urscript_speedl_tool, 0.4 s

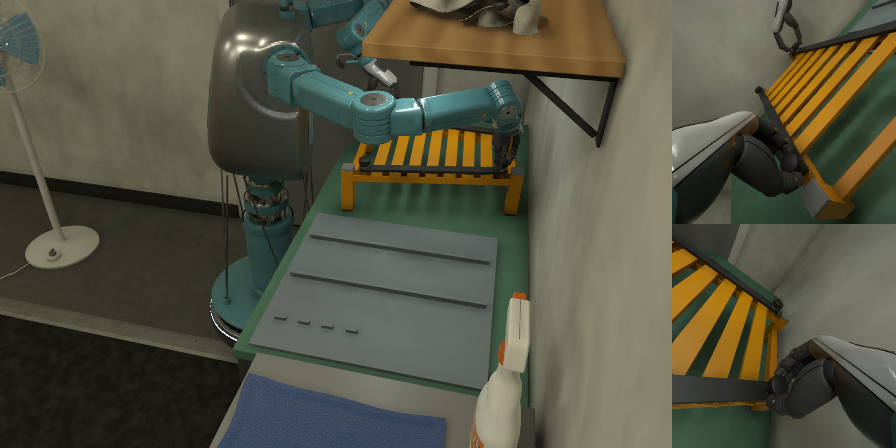R 408 699 1287, 0 100 -1, 62 1 78, 25, tips 15 27 124, 24 67 125, 6 67 125. L 132 699 1621, 0 100 1, -94 -1 34, 26, tips 16 -24 124, 24 -66 125, 7 -63 126. Base. Camera 852, 0 57 82, 100 1 0

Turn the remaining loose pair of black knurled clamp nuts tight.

speedl(in_tool([0.000, 0.000, 0.001, -0.01, 0.01, 1.67]), a=5) # right
rq_move(239) # right
set_thumb([0.006, 0.063, -0.021]) # right
set_index([-0.003, -0.023, -0.007]) # right
set_middle([-0.001, -0.023, -0.010]) # right
speedl(in_tool([0.001, 0.003, 0.002, 0.00, -0.02, 1.68]), a=5) # left
rq_move(224) # left
set_thumb([0.002, -0.037, -0.007]) # left
set_index([-0.001, 0.014, -0.004]) # left
set_middle([-0.001, 0.013, -0.007]) # left
set_base([0.000, 0.000, 0.000])
